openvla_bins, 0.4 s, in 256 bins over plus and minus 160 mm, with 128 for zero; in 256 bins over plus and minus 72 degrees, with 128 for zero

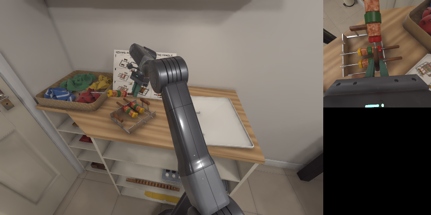R -159 -78 805, -39 88 28, -70 -47 54, 13. Base. Head 40 39. Camera 673, 0 -78 -63

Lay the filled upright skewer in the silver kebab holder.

93 133 121 152 94 83 0 128 128 128 128 128
